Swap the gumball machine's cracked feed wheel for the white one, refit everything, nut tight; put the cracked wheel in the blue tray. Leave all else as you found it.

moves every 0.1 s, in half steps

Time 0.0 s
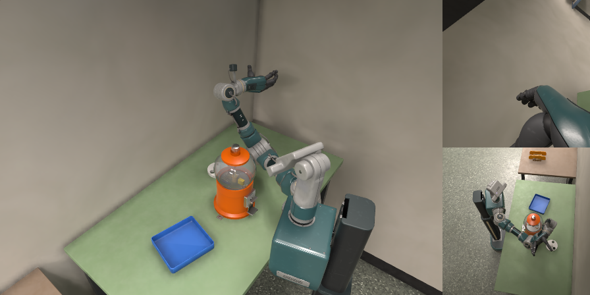C538 R545641570534490594594510467096t515488623i521606624m504606625r487607622l472604602e542717523

R501498496
Rm500498500
Ri498500500m500481499r500489501l500498501
Ri496500500m500456485r500458494l502476507
Ri495500500m502446462r502437467l506446496
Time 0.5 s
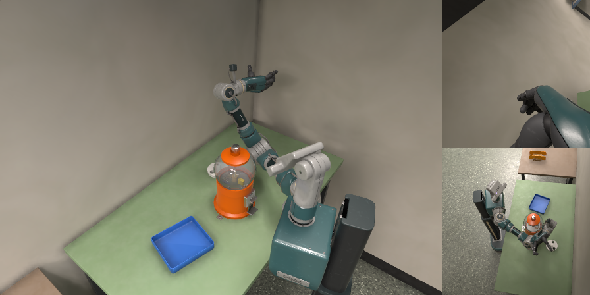C538 R545641570534490594594510467085t515488623i518605624m504571616r487575619l473588608e542717523

Rm502461457r503451448l507440468
Ri498500500m502484470l505463455
Rl501490466
Rm500499494
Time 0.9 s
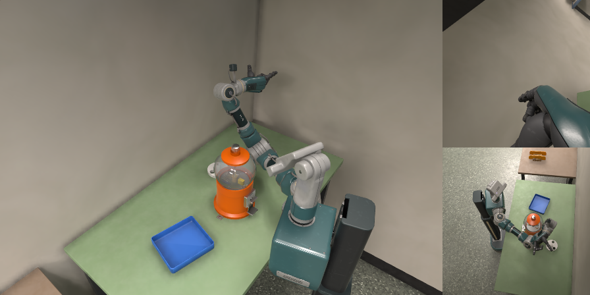C538 R545641570534490594594510467072t515488623i515605624m506544578r490539571l479538564e542717523

Rm500500496r500500498l500502495
Rm500500497r500501496l501501497 B498501496
Rr500501496 B493504485
Rr500500498l500500499 B486508470
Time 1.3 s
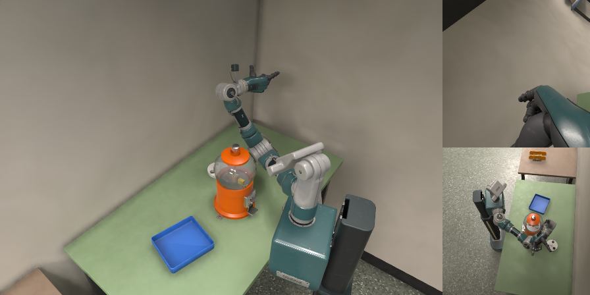C538 R549642569536490593593510465072t515488623i515606624m506544574r490540567l479539560e544717523

Rr500500499 B478512455
B472515442
B467518432
B465520425
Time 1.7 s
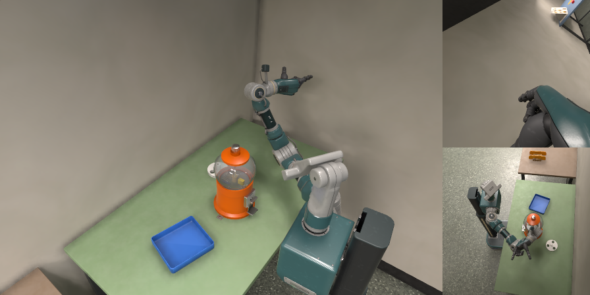C538 R587641560551490585586510450072t515488623i515606624m506544574r490540566l479539560e570717516

B463521422
B463522422
B465521426
B468519432
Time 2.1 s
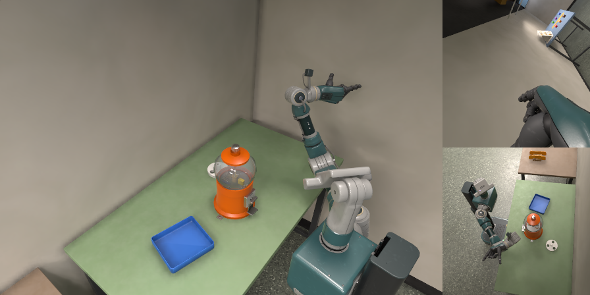C538 R630641538568490572573511432072t515488623i515606624m506544574r490540566l479539560e605717500

B473516441
B478512453
B485508467
B492504483
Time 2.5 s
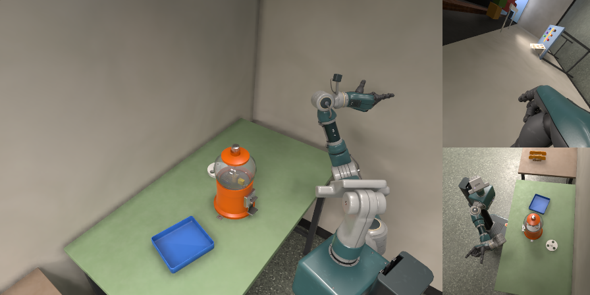C538 R652641523577490563564510424072t515488623i515606624m506544574r490540566l479539560e624717485

hold
hold
hold
hold
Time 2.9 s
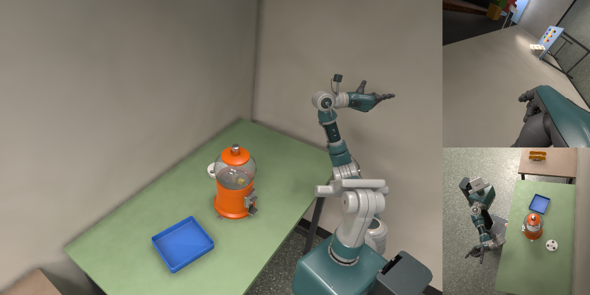C538 R651642524577490563564510424072t515488623i515606624m506544574r490540566l479539560e625717485

hold
hold
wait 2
R499498496
R499488496e502492500
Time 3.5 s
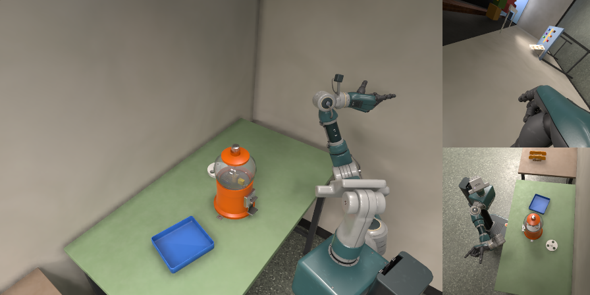C538 R652641523577490563564510424072t515488623i515606624m506544574r490540566l479539560e626717485

R499474496e502476500
R499458496e500460500
R499446494e498452500
R499442496e496448501
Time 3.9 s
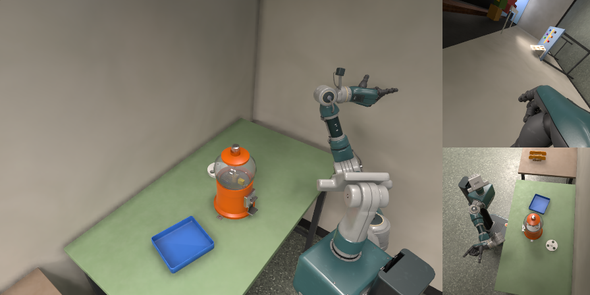C538 R652634523577490563564510424072t515488623i515606624m506544574r490540566l479539560e625709485

R499446496e498452500
R499452496e500456500
R499458496e502460500
R499458496e502460500
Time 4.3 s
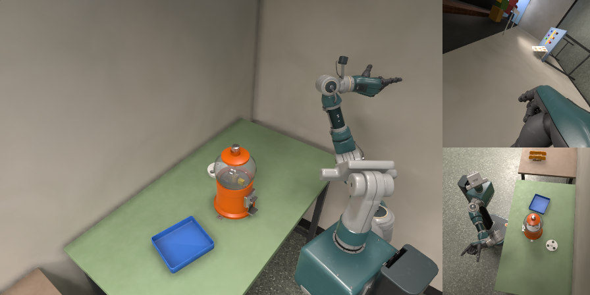C538 R652624523577490563564510424072t515488623i515606624m506544574r490540566l479539560e625700485

R499458496e502460500
R499460496e503462497
R499472496e505474497
hold
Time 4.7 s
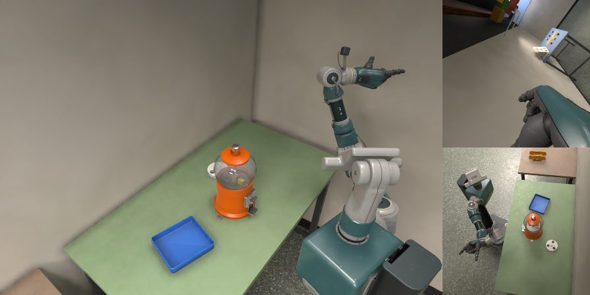C538 R652616523577490563564510424072t515488623i515606624m506544574r490540566l479539560e625692485

hold
hold
hold
hold
hold
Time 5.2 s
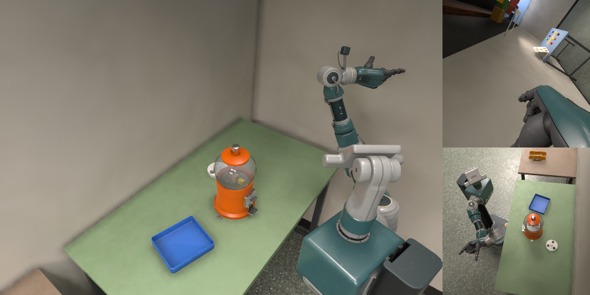C538 R652617523577490563564510424072t515488623i515606624m506544574r490540566l479539560e626692484

R498496498500498500500
R493496504498494500500
R486494511494490501500e500490502
R479490517490486502500e500486502
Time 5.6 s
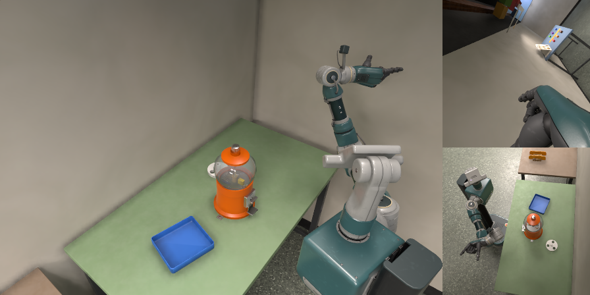C538 R650616525574492567568509427072t515488623i515606624m506544574r490540566l479539560e625691485

R472488523488480501500e497482503
R463486529485476499500e493478504
R454484535484472500500e490478502
R447482538479468498500e488472503
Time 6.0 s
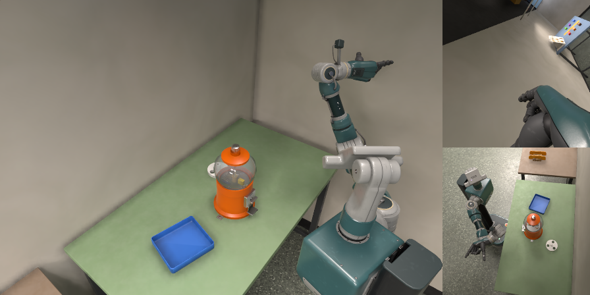C538 R642614533561500579579502439072t515488623i515606624m506544574r490540566l479539560e623687485

R437480539477462497500e490468502
R429480538474460495500
R420478538472458492500
R409478534469456488500
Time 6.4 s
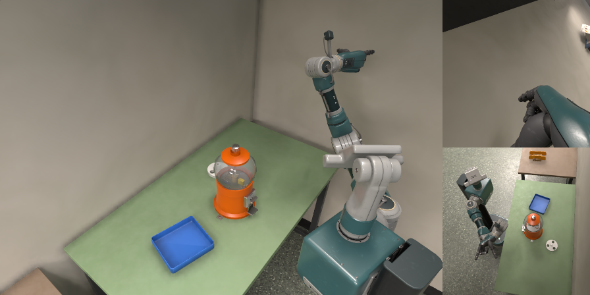C538 R628611541541513590591491460072t515488623i515606624m506544574r490540566l479539560e618680486

R402480528468454487500
R396482521468452485500e533428493
R392486512465450481500e553414490
R398494504460452478500e536422488
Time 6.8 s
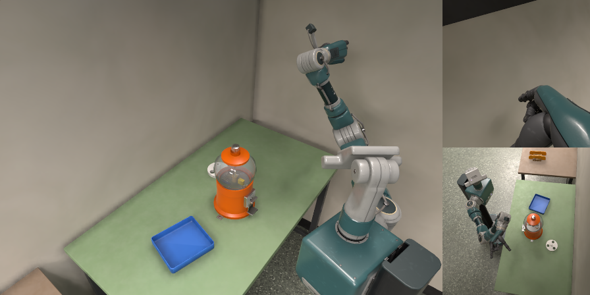C538 R604608547509535593596474500072t515488623i515606624m506544574r490540566l479539560e618669485

R376500497462448478500e494440489
R354514487464448477500e479446488
R338530479465450479500e470450486
R329548468466452483500e462456486
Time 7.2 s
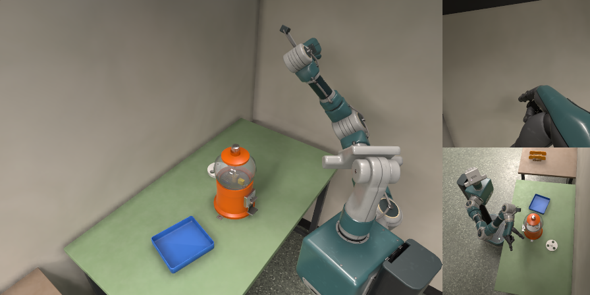C538 R573613544486557581585465540072t515488623i515606624m506544574r490540566l479539560e614657482

R327566456466456485500e456460485
R332580445464460485500e451462484
R347586436462468486500e449464481
R367590427462474484500e450462476
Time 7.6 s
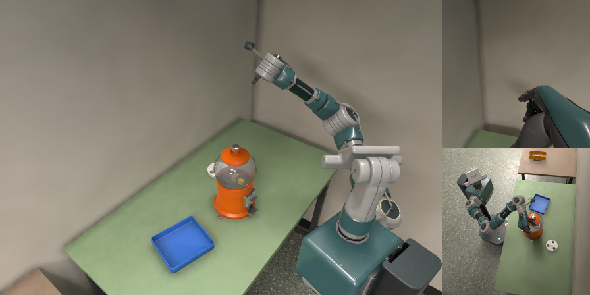C538 R539630532474577559568471568072t515488623i515606624m506544574r490540566l479539560e604648479

R389590422462480484500e453462473
R409588422464486483500e455464473
R428582424464490483500e457466471
R445578426466496485500e459468470
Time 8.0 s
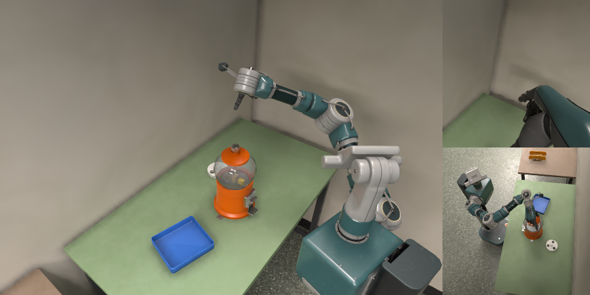C538 R522648516480591535558482580072t515488623i515606624m506544574r490540566l479539560e594641473

R457570427468500485500e461470470
R468562431470504486500e463472469
R478554437472508486500e464474469
R487546443477510487500e469476470
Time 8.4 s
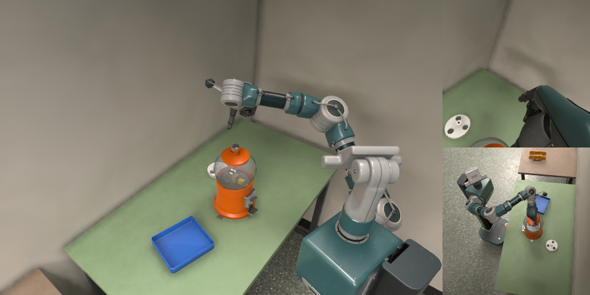C538 R516661503490598517560492580072t515488623i515606624m506544574r490540566l479539560e587635467

R493538448479510488500e473478471
R496532454482510492500e476484475
R497526460484512493500e476486477
R499520466486512493500e479488478
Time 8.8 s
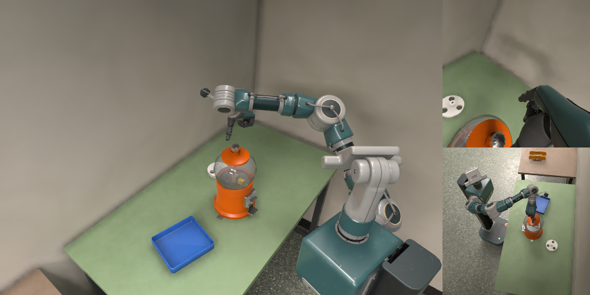C538 R515667494497600506565498576072t515488623i515606624m506544574r490540566l479539560e582630461

R499516469489510494500e482490482
R501512475493508495500e487494487
R502508481495506497500e490496490
R501504485495504497500e492498493
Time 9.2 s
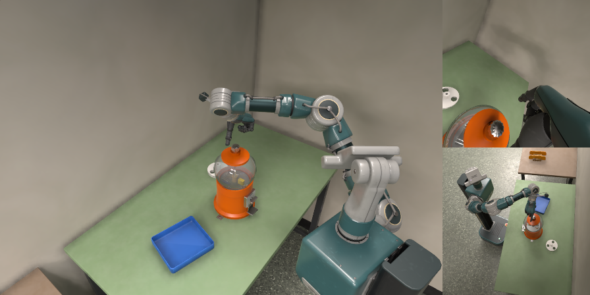C538 R516670489500600501569500572072t515488623i515606624m506544574r490540566l479539560e580628458

Re493500495
hold
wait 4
R499500494
R498500492
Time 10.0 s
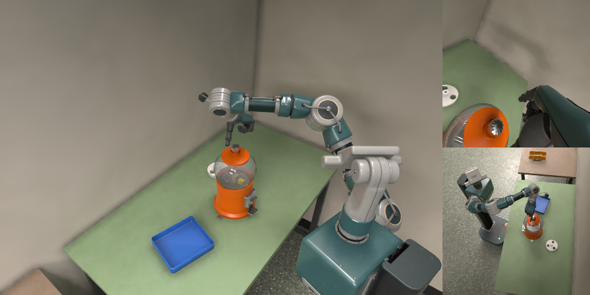C538 R516670489500600500569500572072t515488623i515606624m506544574r490540566l479539560e579628457

hold
hold
hold
R500504498500504500500t500504501i500496501
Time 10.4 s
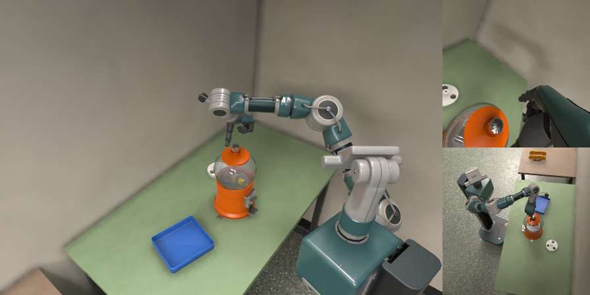C538 R515670488500600500569500572072t515488623i515605624m506544574r490540566l479539560e579628457

R498510500500510500500t500507502i500493502
R494520501500516500500t500509501i500493501e480508494
R491528504502520502500t500505501i500491501m500500499r500500499l500500499e474510492
R490534502502522502500t500500499i500498500m501500500r499500500l501500500e472514494
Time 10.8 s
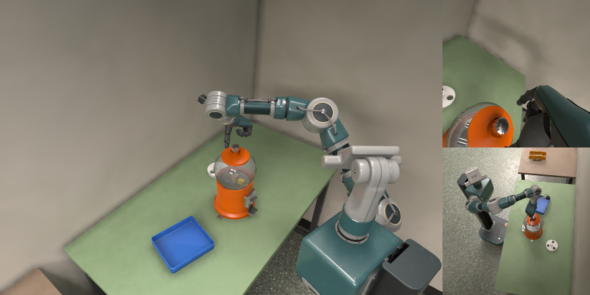C538 R514674490500600500577500563058t515497625i515595626m506544574r490540566l479539559e576629456

R495538503500522500500t500504500i500496500m500500501r499500500e476522501
R496536501500514500500t500510500i500491500m500500501r500500501
R498530500500508500500t500512500i500489500
R499520496t500510500i500490500
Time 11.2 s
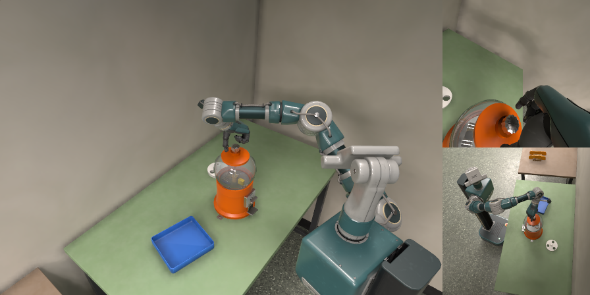C538 R513681490500600500583500556043t515507625i515585626m506544575r490540567l479539560e573633457

R501512496t500510500i500489500
Rt500510500i500489500
R499500496500498500500t500510500i500488500r500500499
R499500496500480500500t500509500i500488500
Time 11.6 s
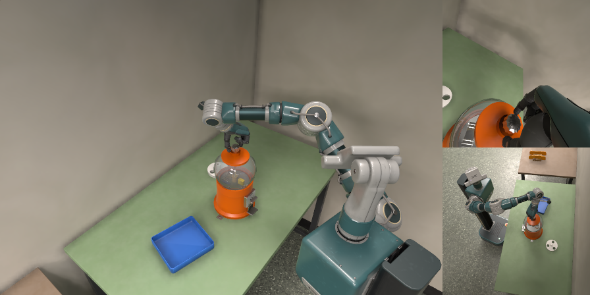C538 R513683490500600500582500557024t515519625i516571626m506544575r490540566l479539560e573633458

R499500496500456500500t500509500i500494500
R502498498500424500500t500510500i500499500e561474515
R501498496500398500500t500502499i501493498m500500499l500500499
R501498496500386500500t500507498i502485496m500500497r500500497l500500498
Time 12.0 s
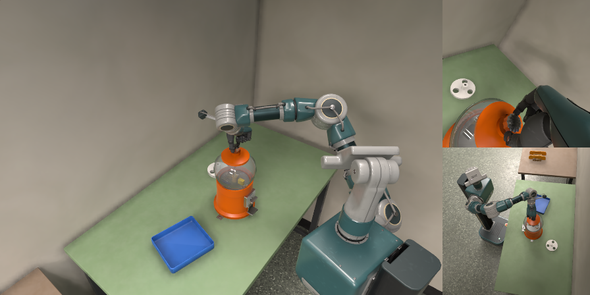C538 R513683490500600500538500592017t516525625i515569626m506544574r490540566l479539559e584629461

R499500496498382500500t501514495i503478493l500500497e605502540
R497500495498382500500t501515495i503479493m500500497r500500497
R496500493500382500500t500518495i503478493m500500497r500500497l501500497
R498500490498382500500m500500497r500500497e594548545
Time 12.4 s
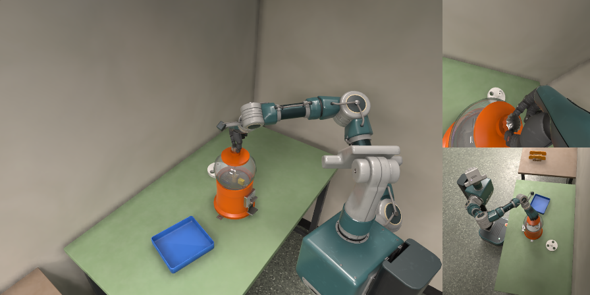C538 R514683491500600500458500591015t516526624i515567625m506544570r490540562l479539556e605632470

R498500490498382500500m500500497r500500497l501501498e579558542
R498500490498386500500t501516496m500500497r500500497l500500498e560566540
R498500490498390500500e535578539
R498500490498394500500i504476493m500500497r500501498l500500498e512580536
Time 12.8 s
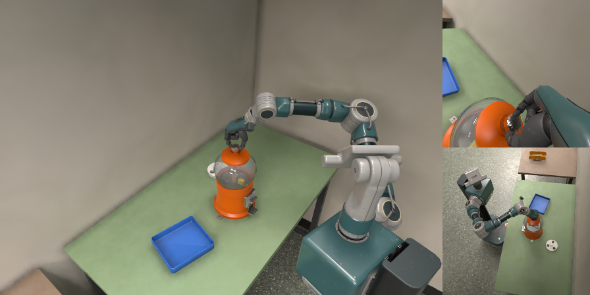C538 R513682491500600501406500535015t514526624i515567626m507544567r490540558l479539553e617644477

R498498490496394499500e488576531
R500498492496392499500m500500497l500501499e462564525
R500500492498388498500t504517495m500501498r499501499l500501499e438550516
R500498492498386498500
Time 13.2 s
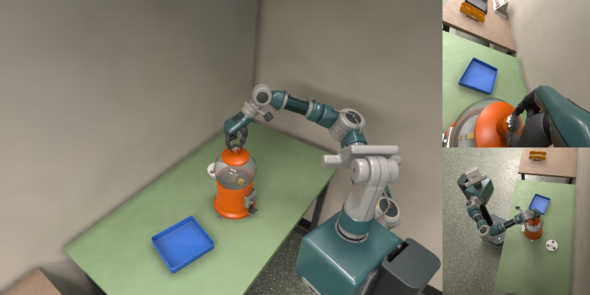C538 R513682491499600502408500461016t514524624i516566626m507545563r490541557l478541552e612656482

R500498492497384497500
R500498492497394497500t503519495i502479493r500501499l500501499
R503498493498418498500
R503498493498450498500t501510498i502490497e437498483
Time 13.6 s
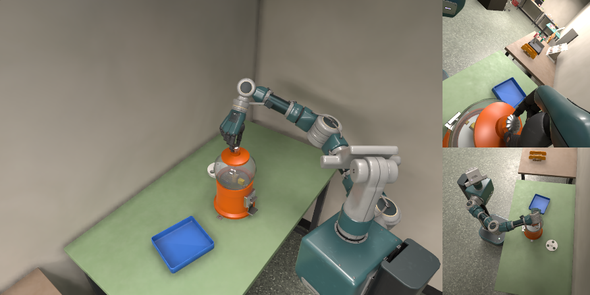C538 R513683490498600500451499413016t516524624i515565626m507545563r490542556l478542551e593661480

R503498495500478498500t499501500i501500500r500499501l500499501
Rt499500500i501501500
Rt499499500i500502500
Rt500499500i500502500
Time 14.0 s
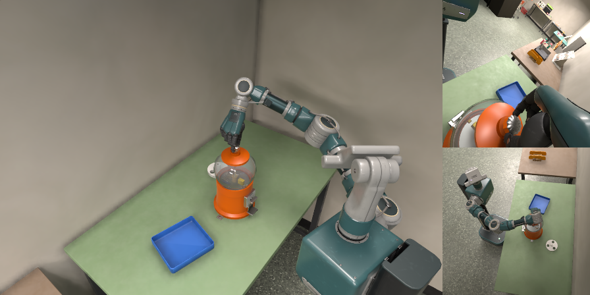C538 R514682490499600500456500410020t515522625i515568626m507545563r490541557l478541552e589660479

Rt500498500i500502500
Rt500493500i500509500m500499504r500500502l501499502
Rt500495500i500507500m500498507r500499506l501499504
Rt501499500m500498507l501499503
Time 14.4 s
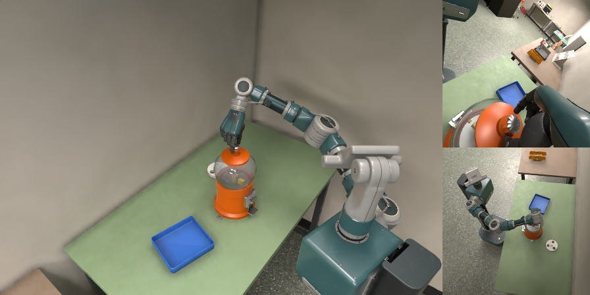C538 R513682490499600500455500410028t515517625i515575626m507543568r490540561l478539555e589660479

R499500496500504500500i500501499m500500506r500500503
R499500496500520500500t500501500m500501504r500500502l500500502
R499500496500542500500r500500502
R501500496500574500500r500500502e580496517
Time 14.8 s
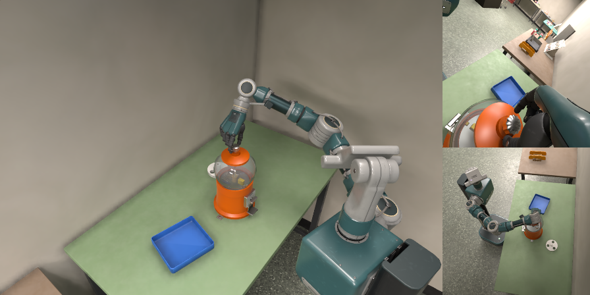C538 R513683490500600500439500421027t515518625i515576625m507544573r490540564l478539557e593660481

R501500496500600500500m500500501r500500502l500500502
R503498495500612502500
R501498494502614502500e587466495
R499498494502610502500l501500501e566442481
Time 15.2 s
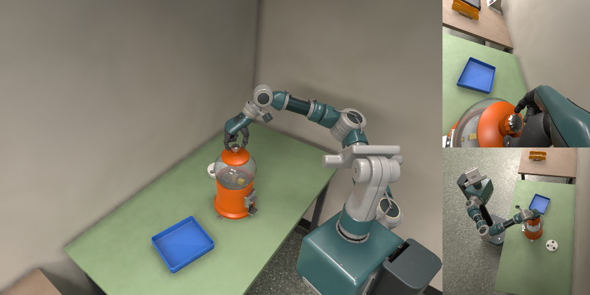C538 R514683490501600500401501486027t515518625i515576625m507544574r490540566l478539559e612656482

R497498495502606502500
R499498496502602502500e520432471
R500500498500602502500
R500498498502604502500
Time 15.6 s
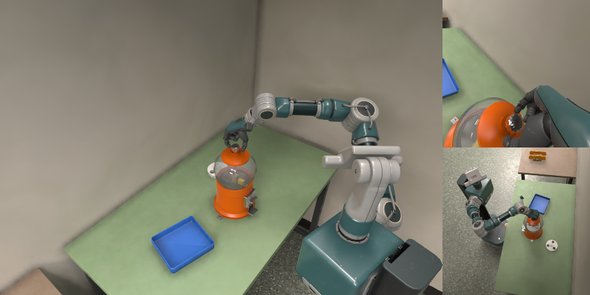C538 R513683490500600499416501555027t515518625i515576625m507544574r490540566l479539559e617642477

R500500498502610502500e448432460
R497498497502616500500
R498498498502618500500
R500498498502620500500e397462453
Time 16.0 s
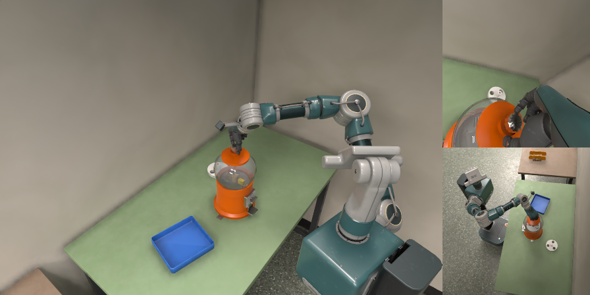C538 R513683490499600499481500598027t515518625i515576625m507544574r490540566l479539559e604630468

R500498498502620500500
R499496496502618498500
R499498496502618498500e389514461
R499500496502608498500t500505500i500496500
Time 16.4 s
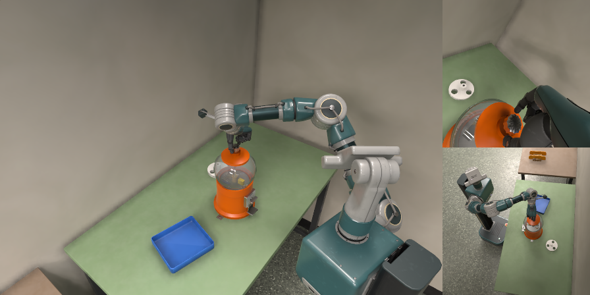C538 R513682491499600500551500586027t515518625i515576625m507544574r490540566l479539559e583628460

R499498494502586500500t500510500i500491500
R501500494500558500500t500511500i500489500
R501500496500528498500t500504499i500497500
R501500494498502498500t501509497i501492498m500500498r500501498l500500498
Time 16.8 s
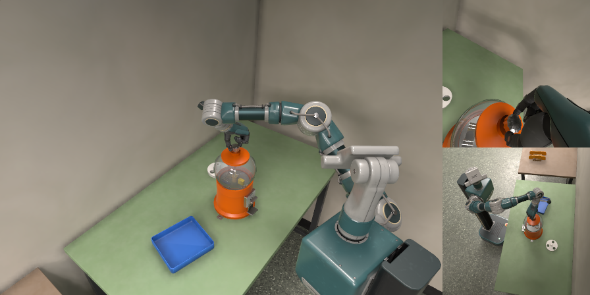C538 R513682490500600500583500556016t515525624i515569626m507544574r490540566l479539559e573632457

R501500494498474500500t502517495i502485495m500500497r500500497e515488501
R501500496500446500500t502518495i502483495m500500497r500500497l501500497
R502498498500414500500t501518495i502481495m500500497r500500497
R502500498498392500500t501519495m500500497r500500497l501501498e590478529
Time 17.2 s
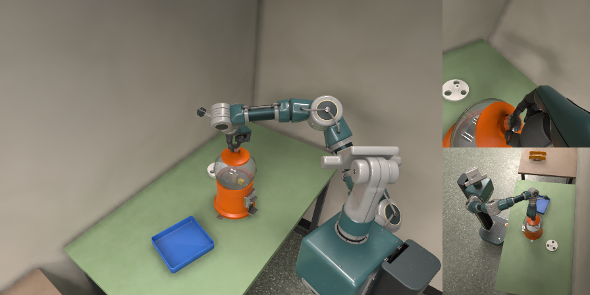C538 R513683490500600500551500586014t516527624i515568625m507544570r490540562l479539556e580629459

R502500498498384500500m500500497r500500497l500500498
R501500496500382500500m500500497r500500497l500500498
R499500496498382500500e604522547
R499502496498382500500t499518494i503481494m500500497r500501497l500501498
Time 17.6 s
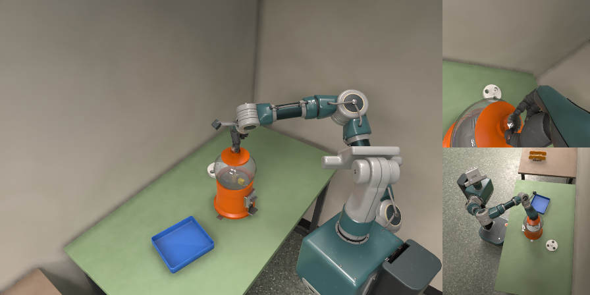C538 R513682490500600500472500596014t517527624i515568625m507544567r490540559l479540553e601629467

R499502496498382500500
R499502494498384500500t499518495m500500497l500501498e574566547
R499502494498388500500
R497500495498390500500m500501498r499501499l500501499
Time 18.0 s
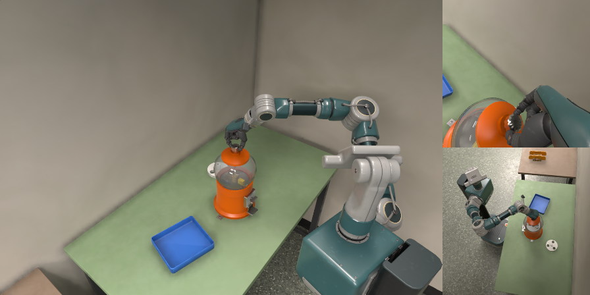C538 R513682490500600500412500547014t514527624i515568625m507544563r490541557l479541551e616640476

R497500497498394500500
R497500497498396500500
R497500497498394500500r500502499
R497500497498390500500
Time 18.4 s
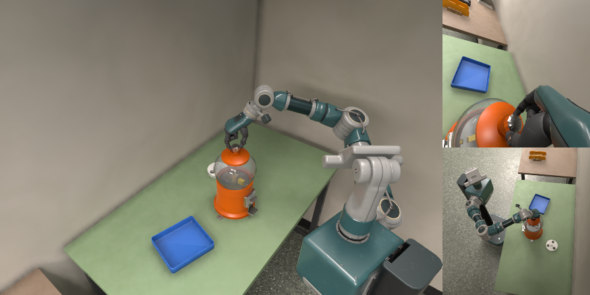C538 R513682491500600500403500475015t514526624i515567625m507545562r490543556l478542551e614654482

R498500498500386498500e413534503
R498498498500384498500
R497498497500400498500
R497498497498426500500t501518495i503485496
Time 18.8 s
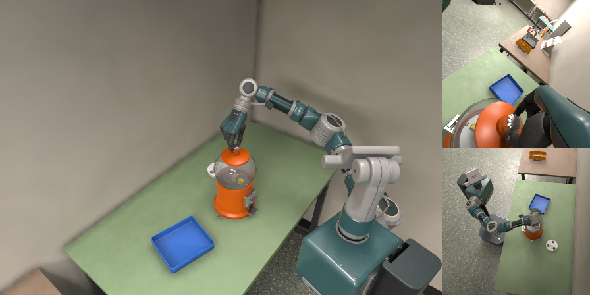C538 R513682491500600500444500417015t516526624i515567625m507545562r490543556l478542551e595659481

R499498496500456500500t499509498i501493498
Rt499500500i500501500
R499498496502510498500t498499500i499501500
R499500496502536498500t499499500i500502500e537498510
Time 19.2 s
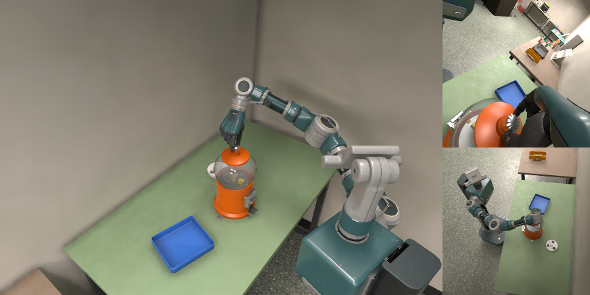C538 R513682491499600500450500413018t516523625i515569625m507545562r490543556l478542551e589660479

R501500496502568498500t499499500i500502500
R503500495502594500500t499497500i500504500e600488517
R503500495502610502500t500494499i500505500m500499505r500498504l500498504
R501498494500614502500m500499506l500499503e594468498
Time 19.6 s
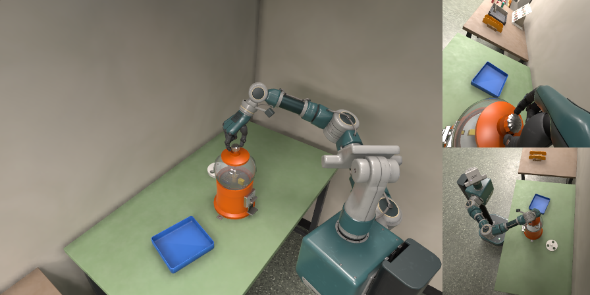C538 R513682491501600500408501461025t515519624i515573625m507544565r490542558l478540553e607657482

R499500494500612502500t500498500m499500507r500498507l501498506e573450486
R497500495502608502500m499500506r500500504
R499500496502604502500m500500505r500500504l500500503e528430469
R500498498502602502500m500500502l500500502
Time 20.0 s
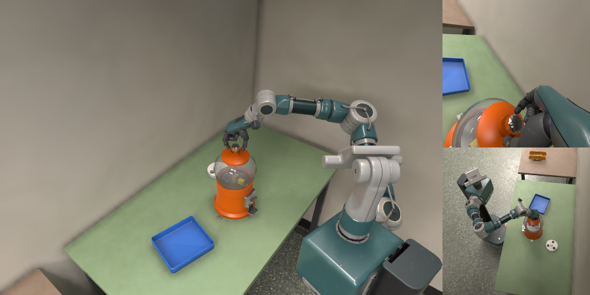C538 R513683490501600500406501534026t515518625i515575625m506544573r490541564l478539558e617646478

R502498498502602502500m500500502r500500502l500500502
R499498496502608502500r500500502e456432460
R500498498502614500500
R498498498502618500500r500499501e411442450
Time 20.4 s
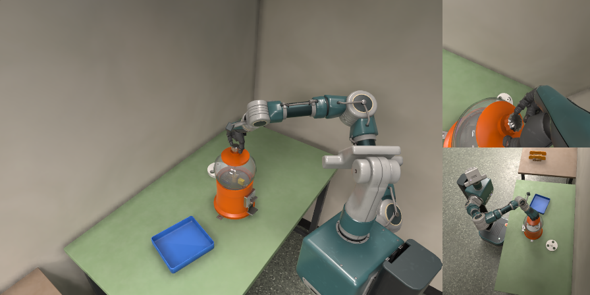C538 R513682490500600499455501590026t515518625i515575625m506544574r490541566l478539559e610632470

R500498498504620499500
R500498498504620499500
R499498496502618498500e388492455
R499498496500618498500
